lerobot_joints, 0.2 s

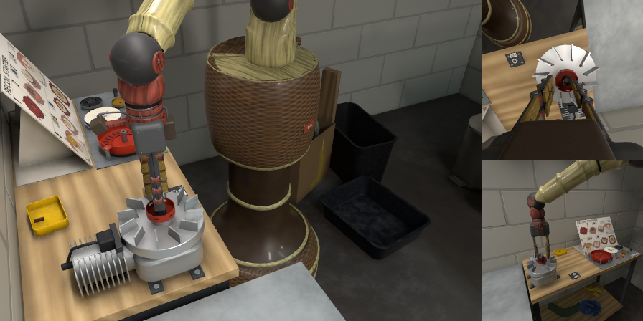R joints 71 38 22 56 0 64 -125, 278 -701 162, 0 1 -100, 81 -58 0, 40. Torso joints 245. Base. Camera 831 -1110 718, -52 62 -58, 77 64 0
{"j1.pos": 70.6, "j2.pos": 37.7, "j3.pos": 22.1, "j4.pos": 56.4, "j5.pos": 0.1, "j6.pos": 63.8, "j7.pos": -125.1, "grip.pos": 30, "t1.pos": 244.5, "forward.pos": 0.0, "left.pos": 0.0, "turn_left.pos": 0.0}

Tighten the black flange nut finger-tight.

{"j1.pos": 70.6, "j2.pos": 38.0, "j3.pos": 22.3, "j4.pos": 56.5, "j5.pos": 0.0, "j6.pos": 63.4, "j7.pos": -130.6, "grip.pos": 30, "t1.pos": 244.5, "forward.pos": 0.0, "left.pos": 0.0, "turn_left.pos": 0.0}
